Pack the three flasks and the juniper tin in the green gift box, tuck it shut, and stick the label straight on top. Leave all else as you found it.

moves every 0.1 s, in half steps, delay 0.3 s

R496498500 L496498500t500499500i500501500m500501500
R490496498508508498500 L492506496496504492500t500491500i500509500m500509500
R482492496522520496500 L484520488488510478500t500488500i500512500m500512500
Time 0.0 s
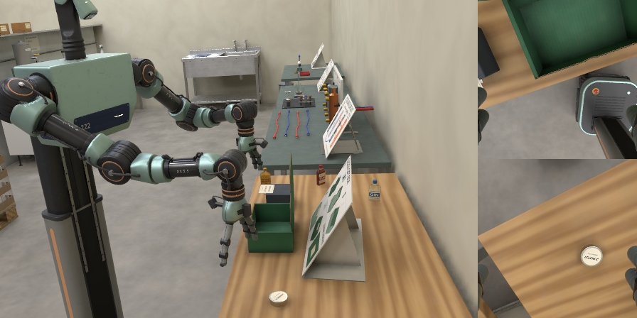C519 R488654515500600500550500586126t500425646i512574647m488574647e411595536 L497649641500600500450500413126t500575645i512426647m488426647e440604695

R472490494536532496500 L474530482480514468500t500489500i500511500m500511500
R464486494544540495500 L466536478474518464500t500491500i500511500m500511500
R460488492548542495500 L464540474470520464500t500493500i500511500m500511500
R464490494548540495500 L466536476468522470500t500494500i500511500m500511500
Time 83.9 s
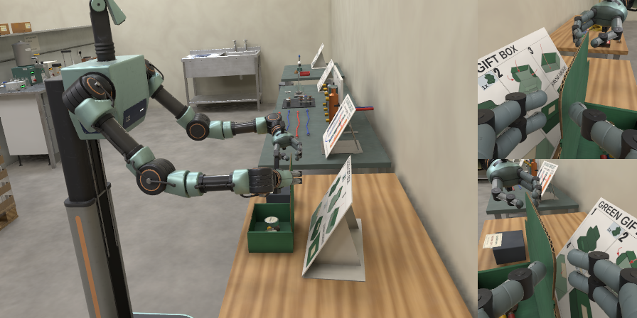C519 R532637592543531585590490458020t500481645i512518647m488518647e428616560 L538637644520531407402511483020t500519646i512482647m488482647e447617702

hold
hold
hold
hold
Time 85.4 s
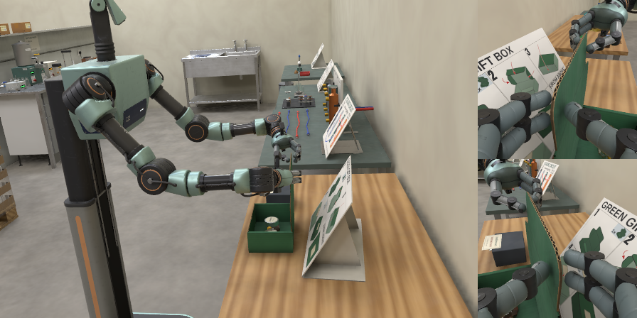C519 R532638595543531585590490458012t500485645i512514646m488514646e429617562 L537637641520531407402511483010t500514646i512487647m488487647e446618700

Rt500504500i500495500m500495500 Lt500495500i500505500m500505500
Rt500499500i500495500m500495500 Lt500497499i500503499m500503499
Rt500504498i500497498m500497498 Lt500490495i500509496m500508496
Rt500512494i500492495m500492495 Lt500483489i500514492m500514492
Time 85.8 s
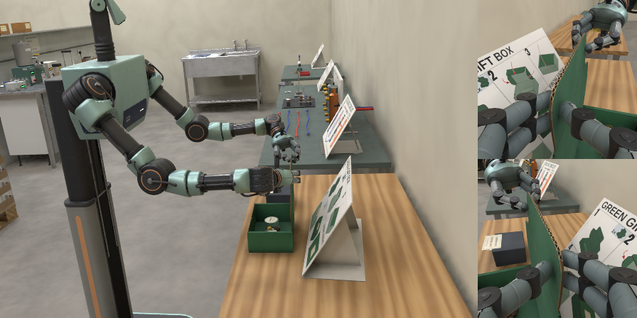C519 R532638595543531585590490458004t500488645i512509647m488509647e429617562 L537637641520531407402511483002t500510646i512491647m488491647e446618700

Rt500520490i500488493m500488493 L498498499t500480488i500516492m500516492
Rt500520489i500487493m500487493 Lt500480489i500516492m500516492
R496496499t500519490i500486493
R494496498498498495500m500486493 L495498502501502496500
R487498499491492484500 L488498504504506484500
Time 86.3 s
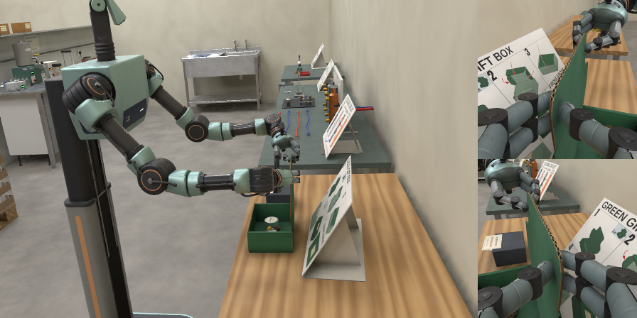C519 R532638595543531585590490458000t500490644i512506646m488506646e429617562 L537638641520531407402511483000t500508645i512493646m488493646e446618700

R477498499484488470500 L479500504506510468500
R467502502478484457500 L470504505510516452500
R462506502474480447500 L465508507513520441500
R462510502471478443500 L463512507512520438500
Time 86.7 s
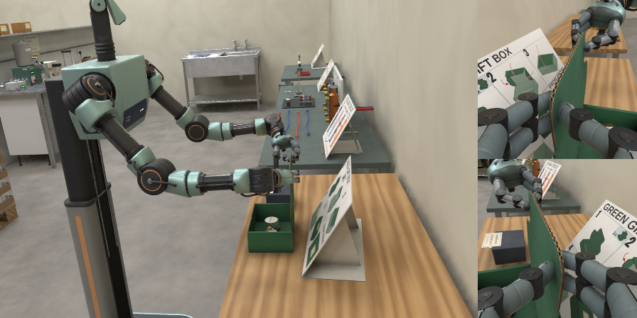C519 R532638595542531585591486460000t500491644i512506646m488506646e428617562 L537638641519531407402514484000t500507645i512493646m488493646e445618700

R465516501471478443500i500484493m500488495 L467518506512520438500
R470522501470480441500 L470522505515520437500i500518492m500513494
R474526500469480442500 L474526505517520436500
R479530498469478442500 L481530505516522438500
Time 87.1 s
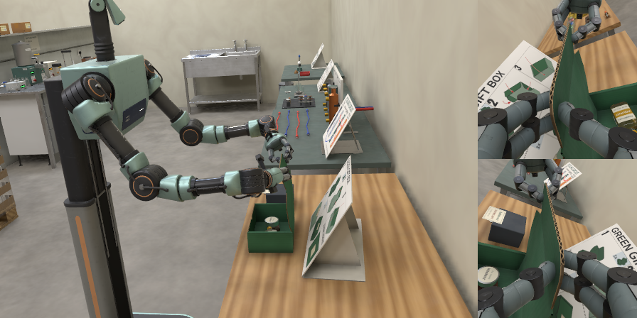C519 R525638596542531585584451477000t500491644i512507646m488504645e421622562 L531638641519531407413549498000t500508645i512492646m488495646e439623702

R486530499469478442500 L486532503515522437500
R490530498469480442500 L490530503515520435500
R493530497471480443500 L495530502515520435500
R497530497471478443500 L497528501515522437500
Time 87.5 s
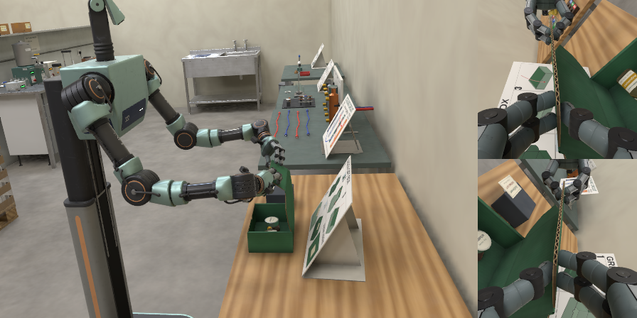C519 R518642597542531585556417502000t500491644i512507646m488504646e416625562 L524642642520531407446583516000t500508645i512492646m488494646e433626703

R501528496469478442500 L501528503515522437500t500479488i500515493
R504528495469480442500 L504528501515522437500
R507526494470480445500 L506526500516520439500
R509524495470480447500 L508524501515520441500
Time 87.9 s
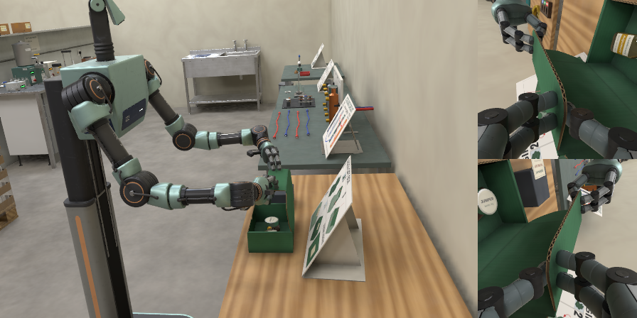C519 R517649597542530586507405530000t500490645i512506646m488504645e414626563 L523649642520531407500595531000t500509646i512493646m488495646e432627703

R509520495472482452500 L508520501513518445500
R509516495477486461500 L508516501512516455500
R508512497482488469500 L506512500512512466500
R506510496483490474500 L506510500510510470500
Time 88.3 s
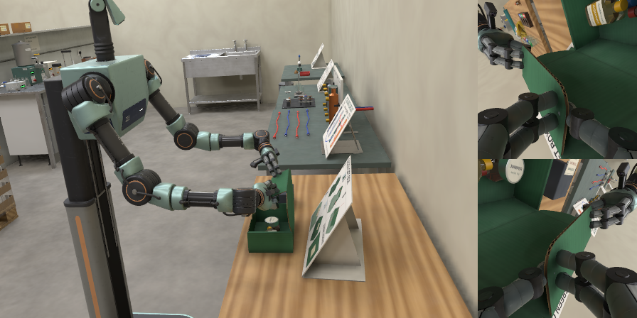C519 R518654597542530586463420547000t500489645i512506646m488505645e417625563 L524654642520530407547581536000t500509646i512493646m488494645e434626702

R503506497t500521489i500486493m500489495 Lm500512495
R497498497502504512500 L497498501502496512500
R493492497513512531500 L490492503497488533500
R490488498518516542500 L488488502493484545500
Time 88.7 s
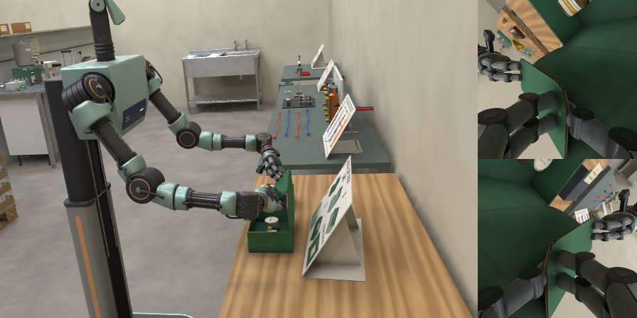C519 R520656597542530586441437551000t500489645i512506646m488505645e419624563 L526656642520530407569563535000t500510646i512493646m488494645e436625701

R490484498521518549500 L488484502491482555500
R490478498527522561500 L490478503489478565500
R492474499530524566500 L492474503487476570500
R494472498532526567500 L495472502486476572500t500477486i500513494
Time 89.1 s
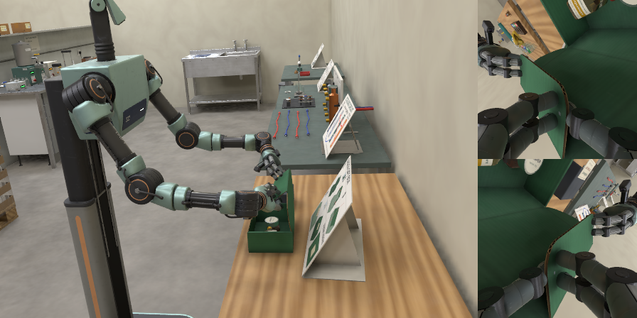C519 R519655597542530586454426549000t500490645i512506646m488505645e418625563 L525655642520530407556574536000t500509646i512493646m488494646e435625702

R497472497529524561500 L497472501487478566500
R499476497524520548500 L500476500490482552500
R501484498517514533500 L502484501493488534500t500478487i500512495m500515493
Rt500520488i500489495m500487494 L499490502498492516500
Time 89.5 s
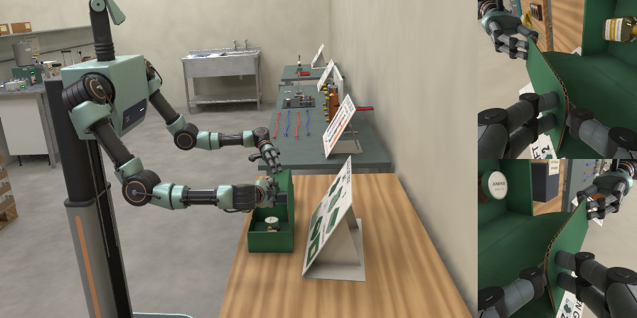C519 R518650597542531585501406534000t500490645i512505645m488506646e415626563 L524650642519531407506594533000t500509646i512494645m488493646e433626703

R498496499502502505500
L497498501
hold
hold
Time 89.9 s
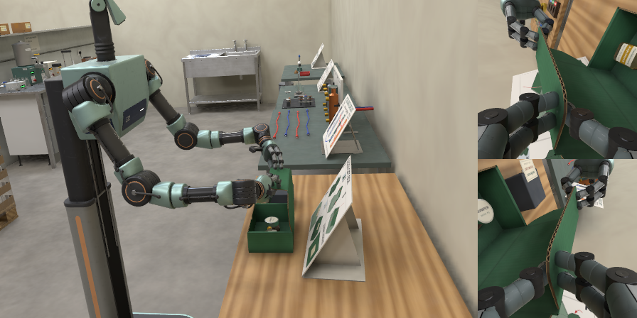C519 R518647597542531585528406520000t500490645i512505645m488506646e415626562 L524647642519531407477594527000t500509645i512495645m488493646e433626703

Rt500512494i500493498m500492497 Lt500486493i500507498m500509496
Rt500502499i500499500m500499500 Lt500498499i500501500m500502500
Rt500499500i500501500m500501500 Lt500501500i500499500m500499500
Rt500498500i500503500m500503500 Lt500502500i500498500m500498500
Rt500497500i500504500m500504500 Lt500503500i500497500m500496500
Rt500494499i500507500m500508499 Lt500506499i500493500m500493499
Rt500494500i500508501m500508500 Lt500507500i500490501m500492500
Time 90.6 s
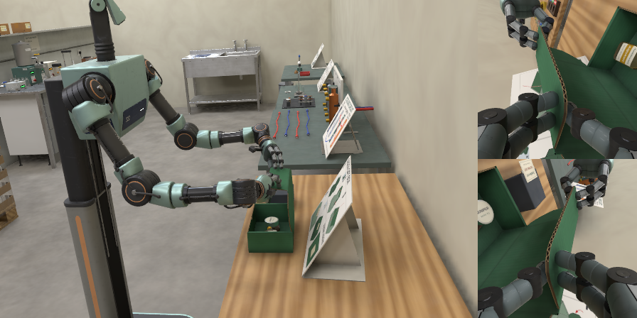C519 R518647597542531585529406520001t500488646i512505645m488507647e416626562 L524647642519531407477594527000t500510646i512494645m488492647e433626703

Rt500496500i500507501 Li500489501m500494500
Ri500505501
Ri500503501 Lt500501500i500498501
R496496494 L498496506i500502501
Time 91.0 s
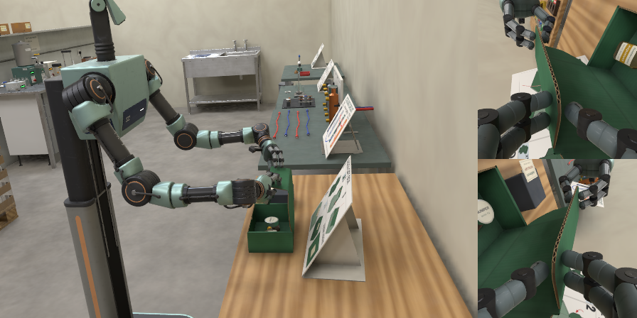C519 R518647597542531585529406520014t500483645i512513645m488514646e415626562 L524647643520532407477593527014t500517646i512486646m488485647e433626703

R494494483 L500494517
R494492467499502502500 L504492534499500502500i500502500
R495490453501506509500 L509490549501496509500
R502488442503512525500 L516490556504490523500
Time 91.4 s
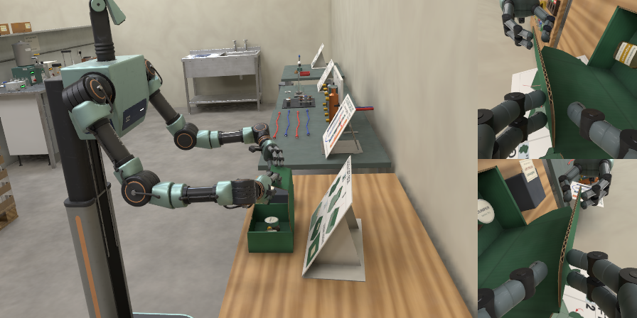C519 R518646596542531585529406520017t500482645i512517646m488516646e415626562 L524647643520532407477593527019t500518646i512482647m488483647e433626703

R513492436506522550500 L527490556509480549500
R523496436507530569500 L538496556511470569500
R528500442508534577500 L542500551513464576500
R526506450508538577500 L540506540513462576500
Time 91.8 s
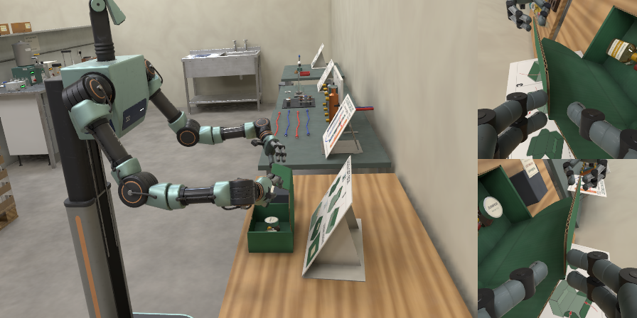C519 R518645585543536583543411517017t500482645i512517646m488516646e415624556 L527645654520536409463589527018t500518646i512483647m488483647e435624709

R524514462506540576500 L536514529514460577500
R520520476504538571500 L527522517513464570500
R514524493504530555500 L516524504511472554500
R507522503504520538500 L504520495507480537500
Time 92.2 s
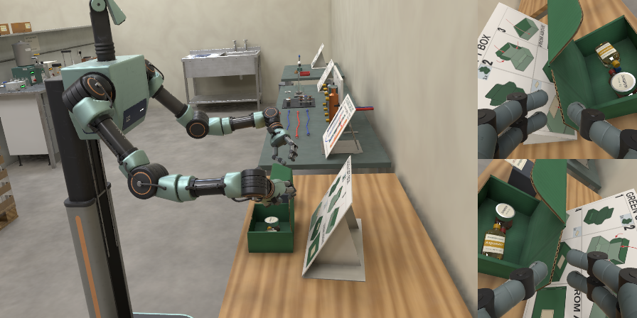C519 R525647572538555574586450494017t500482645i512517646m488516646e424616551 L537647664517555418415550516018t500518646i512483647m488483647e445617712

L499510497
L496502499500498504500
hold
R496498500
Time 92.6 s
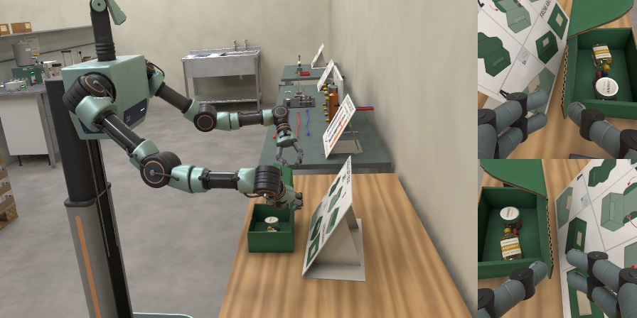C519 R528652570529565570596483476017t500482645i512517646m488516646e434608553 L540652665510565424402517502018t500518646i512483647m488483647e454609707

hold
hold
hold
L497498501
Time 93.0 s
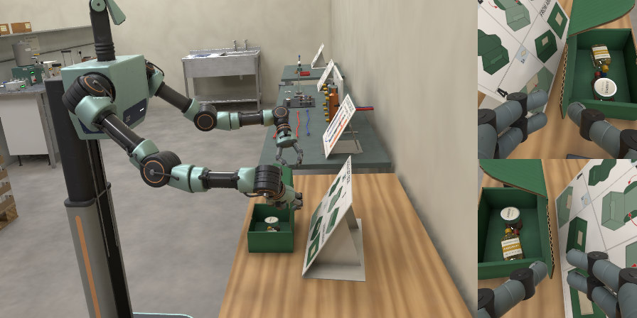C519 R527652571529565570596484475017t500482645i512517646m488516646e434608553 L540652665509565425401515501018t500518646i512483647m488483647e455608707

hold
hold
R498506510501502503500 L497502490
R501514518 L495510481502498501500
R504520527 L493520474
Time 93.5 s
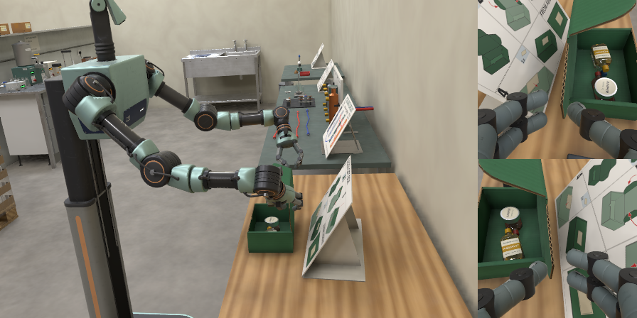C519 R528652571529565570596484475017t500482645i512517646m488516646e434608553 L540653665509565425401515501018t500518646i512483647m488483647e455608707

R503524531 L493526469
R501522529 L493522474
R501514520499500502500 L494514483
R498506510 L496506490
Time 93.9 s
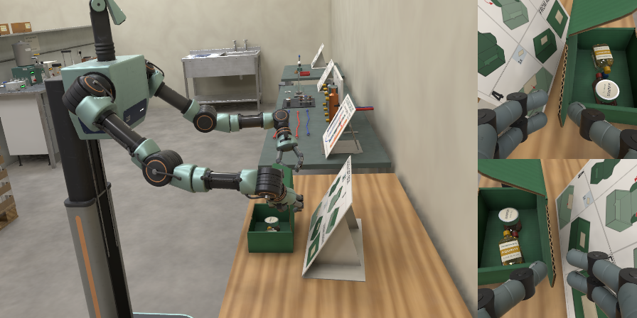C519 R528655574529565570596485474017t500482645i512517646m488516646e435608556 L540655662510566425401515500018t500518646i512483647m488483647e454609705

R497500503
hold
hold
hold
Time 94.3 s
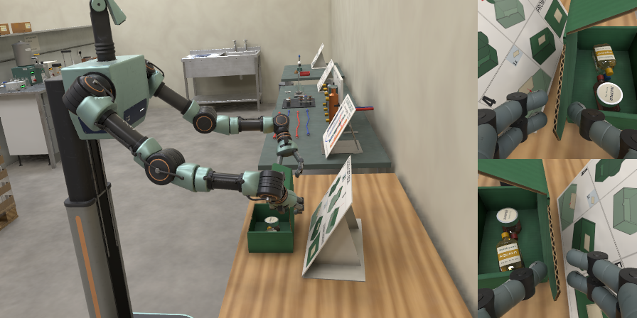C519 R529659578528566570596486475017t500482645i512517646m488516646e436608558 L539659657510566425401515500018t500518646i512483647m488483647e454610702

hold
R495496502
L495496502
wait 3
Rt500505500i500495500m500496500 Lt500494500i500505500m500506500
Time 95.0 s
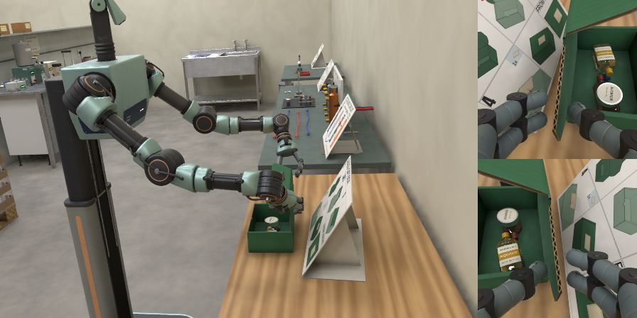C519 R529659579528566570596486475017t500482645i512517646m488516646e436608558 L539659657510566425401515500018t500518646i512483647m488483647e454610702

hold
Rt500505500m500496500 Li500505500
Rt500505500i500495500m500495500 Lt500494500i500506500m500506500
Rt500505500i500495500 Lt500494500i500505500m500506500
Rt500505500i500495500m500495500 Li500505500m500506500
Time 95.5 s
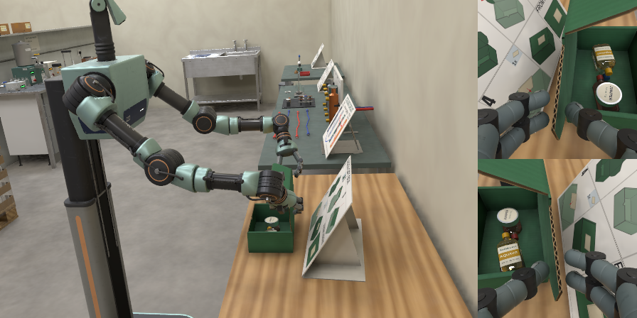C519 R529659579528566570596486475012t500485645i512514647m488514646e436608558 L539659657510566425401515500011t500514646i512486647m488486647e454610702

Rt500505500i500495500m500495500 Lt500495500i500506500m500505500
Rt500500499i500498500m500495500 Lt500493496i500506497m500506497
Rt500502499m500499499 Lt500486492i500510494m500511494
Rt500508496i500494497m500495497 Lt500481488i500514492m500515491
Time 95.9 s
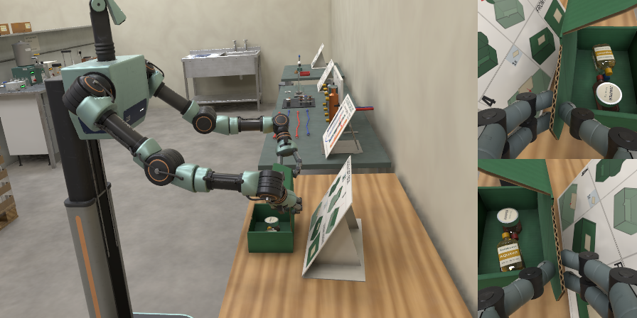C519 R529659579528566570596486475002t500490646i512509647m488510646e436608558 L539659657510566425401515500001t500509646i512491647m488492648e454610702

Rt500516492i500489494m500491495
Rt500520490i500485493m500487494 Lt500482491i500514494m500515493
L497496501
Rt500518491m500487494
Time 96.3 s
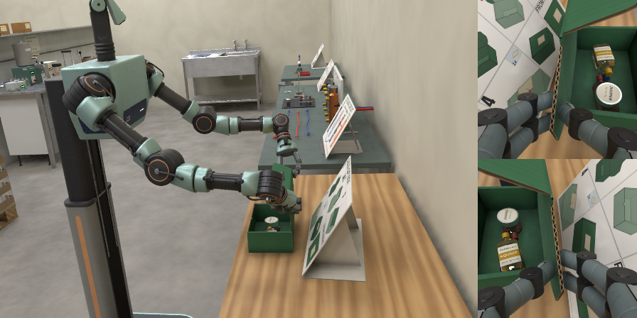C519 R529659579528566570596486475000t500491646i512508647m488508646e436608558 L539659657510566425401515500000t500507645i512492646m488493647e454610702

R494496500501506498500t500517491 L493496501500494500500
R488496502503516499500i500485493 L487498501500484500500
R479498504503528499500 L478500500497472501500
R471498508503538499500 L470500499495460502500
R467498513506544502500 L465502495494454504500
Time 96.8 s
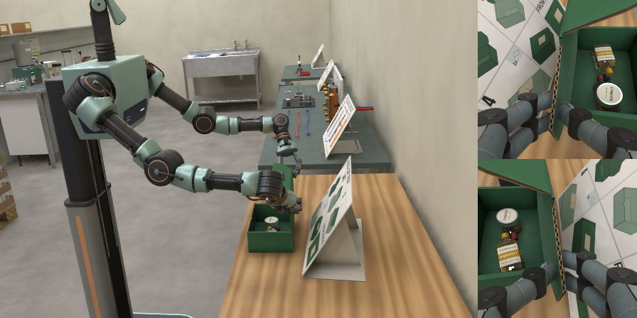C519 R529659579529566570595486473000t500493645i512507646m488507646e435610558 L539659657511566425401515499000t500507645i512492646m488493647e453611702

R469500518510548506500 L465502490493452508500
R472500521514548508500 L465502486488452513500
R476500527520546510500i500487494m500484493 L468502483485454516500
R481500531524544510500 L472502478481456516500
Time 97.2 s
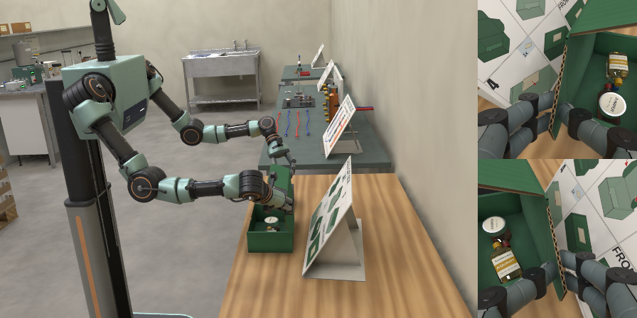C519 R524660580546565561585487449000t500493645i512506646m488508646e419623560 L534659657529564429405513472000t500507645i512493646m488492647e437624704

R485500533524544510500 L476502475479456515500
R486502535525544508500 L477504471477456514500
R488502536527542502500 L478504470476456512500
R488506536527540498500i500486493m500487494 L478508470474458505500
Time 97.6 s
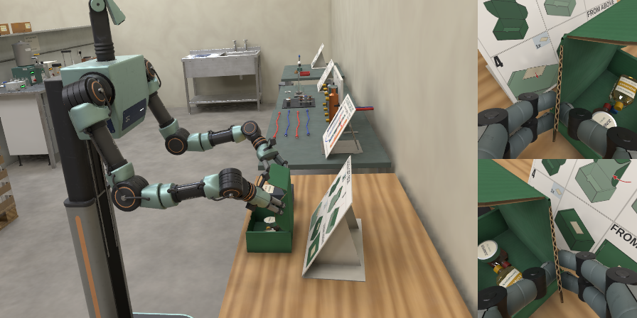C519 R519660583561561549562501422000t500493645i512507646m488508646e405631566 L528660655547562437420499440000t500507645i512493646m488493646e422632701

R487510538530538490500 L476512469469462496500
R480516533525528482500 L471518475472472489500
R473524524511512472500 L467526487481488477500
R470530516502502468500 L466532493490498472500
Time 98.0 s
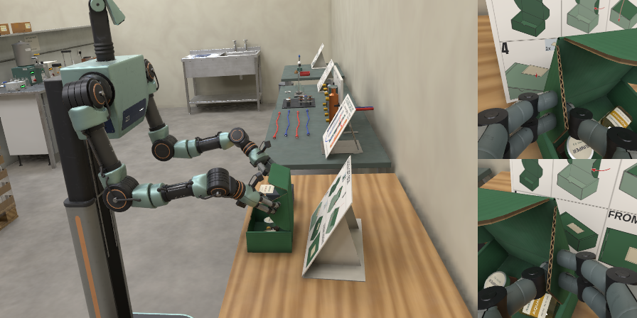C519 R516660590574555538534519408000t500492645i512507646m488507645e394635577 L524660649562555444444482419000t500508646i512493646m488493646e409635693

R471536512499498470500 L467536496492502471500
R476538512499496471500 L472538495494504472500t500480488i500513494
R478538511500496474500 L475540497494504476500
R484536509500496478500 L480538496495504481500
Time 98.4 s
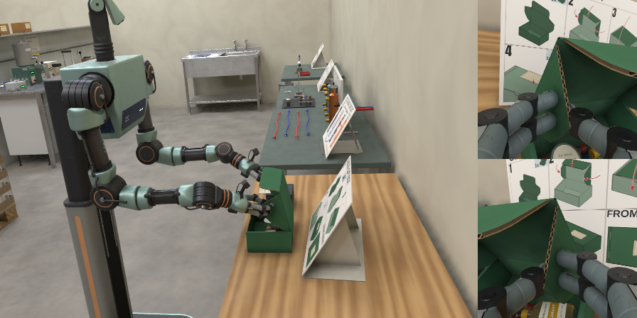C519 R511664593588536532525522406000t500491646i512507646m488508645e381636585 L518664647577537447452478415000t500509646i512493646m488492646e395636689

R486538509499496480500 L483540495495506481500
R488542508497494480500 L484542496496506479500
R491540507497494480500 L488540497497506480500
R493536506497494481500 L491536496499506482500
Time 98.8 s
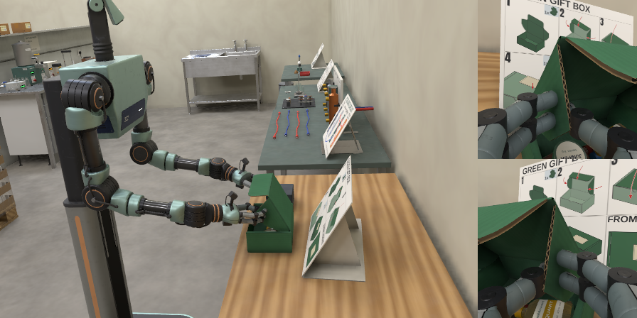C519 R506669594593520531528516405000t500491646i512507646m488508645e376636585 L513669648582521447449485415000t500509646i512492646m488492646e389636690

R496530505497496486500 L494530498499504487500
R499520504499496493500 L497520497499504493500
hold
Rt500520489i500487494 L501504496
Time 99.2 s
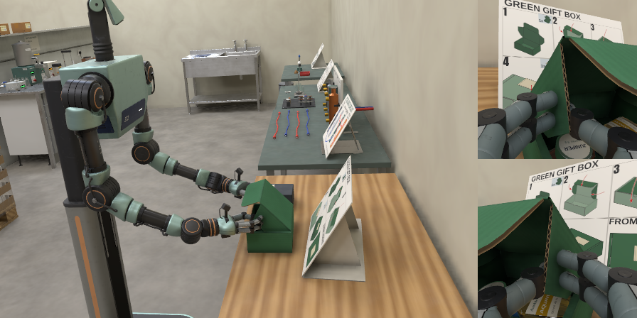C519 R503675594595505532531509405000t500491646i512507646m488509646e378637583 L510675648583506445446492416000t500509646i512492645m488491647e392636692

L501504496
Li500512496
Rt500516492i500489496m500489496 Lt500484492i500510497m500514495
Rt500506498i500496499m500496499 Lt500494497i500504499m500505498
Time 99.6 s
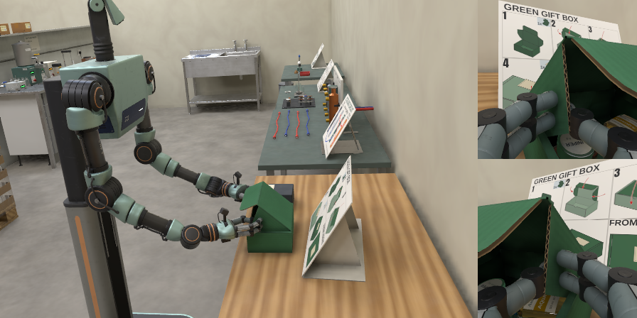C519 R502678594595500532532506406000t500491646i512507645m488509646e379637583 L509678649583501445445494417000t500508646i512492645m488491647e393637692

Rt500499500i500501500m500501500 Lt500501500i500499500m500499500
Rt500498500i500502500m500502500 Lt500502500i500498500m500498500
Rt500497500i500503500m500503500 Lt500503500i500496500m500497500
Rt500496499i500504500m500504500 Lt500504500i500496500m500496500
Rt500494499i500506500m500505500 Lt500506499i500493500m500495499
Rt500496499i500506500m500505500 Lt500504499i500493500m500496499
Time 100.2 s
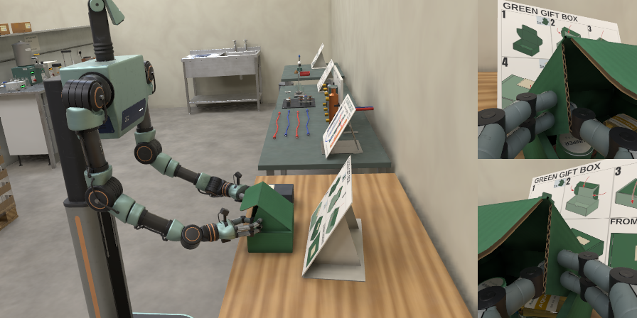C519 R502678595594501533533506406003t500489646i512509645m488510646e379637583 L509678648583501444444494417003t500511646i512491646m488490647e394637692

Rt500498500i500505501m500505500 Li500494501m500497499
Ri500502501 Li500499501
Ri500499501 Li500502501
R489498500m500497500 L490498503m500501500
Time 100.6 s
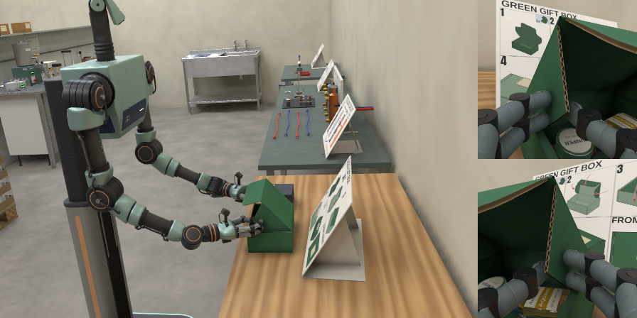C519 R503679595594501534533506406014t500484645i512515646m488516646e380637583 L510679648583502444444494417014t500516645i512485646m488484647e394637692

R478496500i500497500 L481498505i500504500m500502500
R463496500 L467498508
R455494495 L461494512
R461492469 L468494530i500501500
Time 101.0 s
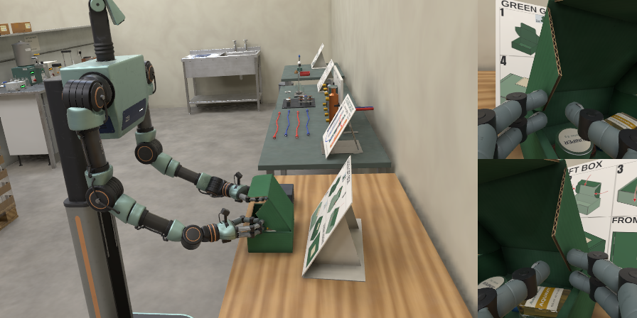C519 R502679595594501534534506406017t500484645i512517647m488519646e379637583 L509679648583502444444494418016t500516645i512483647m488483646e393637692

R477486444498494499500t500496500i500504500m500503500 L482492551i500499500
R502462441489472500500t500488500i500512500m500512500 L487482566
R524436451480448503500t500484500i500516500m500515500 L482472571
R536418469472436510500 L475472557
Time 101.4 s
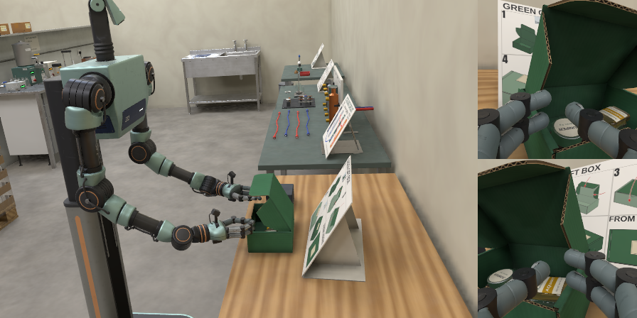C519 R495678594594502534534506406014t500484645i512515647m488515646e371636581 L503678651583502444444494417014t500516645i512486647m488485646e386636695

R541412489467432517500t500493500 L472472538
R543414504463434522500 L478478522
R545420516458440529500 L489490511
R546430531452446533500
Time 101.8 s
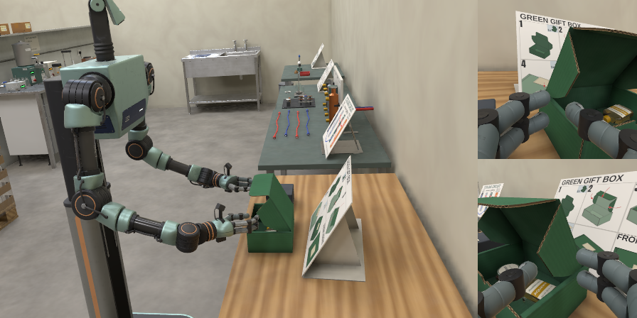C519 R497665582578511562563495422040t500470646i512528647m488528646e378634561 L498674666582502443444494418014t500516645i512485647m488485646e380635707

R543454554444454527500
R540478572439462523500
R528496576444470521500
R514510566456480519500
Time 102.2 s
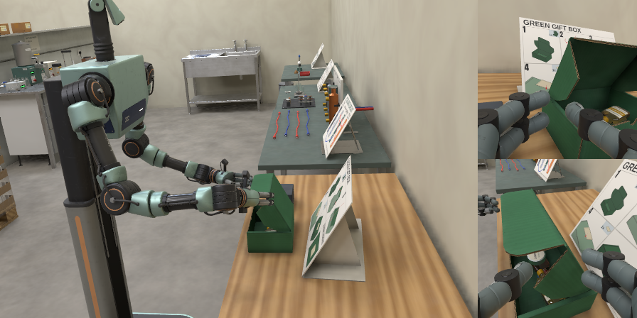C519 R507650586538545581592493461046t500468646i512531647m488531646e407627555 L495671669583502444444494418014t500516645i512485647m488485646e377634710

R505514547469488513500
R499508519
hold
R497500497
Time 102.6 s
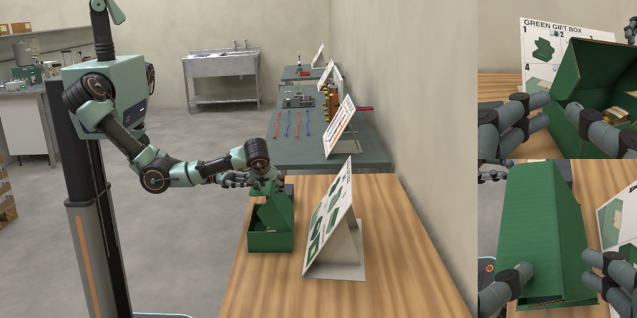C519 R513648599513575565599497484046t500468646i512531647m488531646e429619574 L496671669583502444444494417014t500516645i512485647m488485646e376634710

hold
hold
hold
R500500500 L500498500
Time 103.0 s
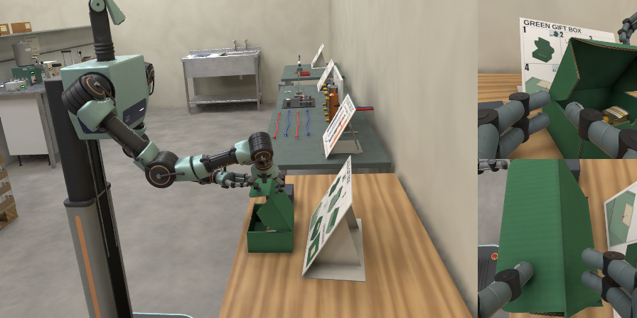C519 R513650603508582557599500487046t500468646i512531647m488531646e431617578 L495671669583502444444494418014t500516645i512485647m488485646e376634710

hold
R498500499
hold
hold
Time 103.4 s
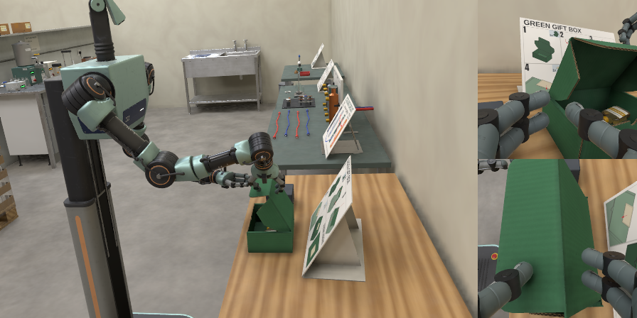C519 R513650603508582557599500487046t500468646i512531647m488531646e431617578 L496671669583502444444494418014t500516645i512485647m488485646e377634710

R493504501499500497500
R486510503498500495500
R477516504498500488500
R474522505497500481500
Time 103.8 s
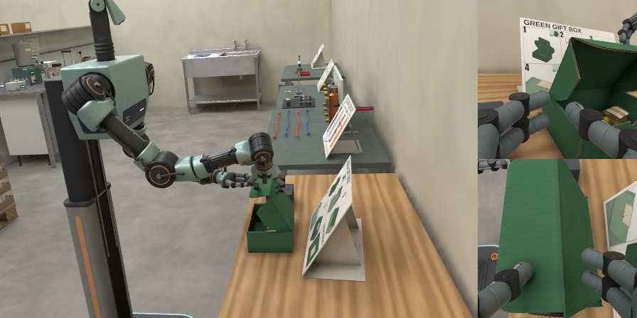C519 R513651603508581557599500487046t500467646i512531647m488531646e431617578 L496671669583502444444494418014t500516645i512485647m488485646e377634710

R473526504496500477500
R473528502497500475500
R475530503496500473500
R480530503496500473500
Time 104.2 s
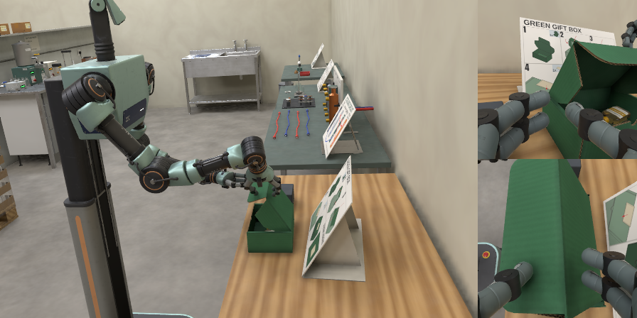C519 R510654604515582556599491487046t500468646i512531647m488531646e424623580 L496671669583502444444494418014t500516645i512485647m488485646e377634710

R481534503496500468500
R484536502494500465500
R484536502495500464500
R488534502497500464500m500500501
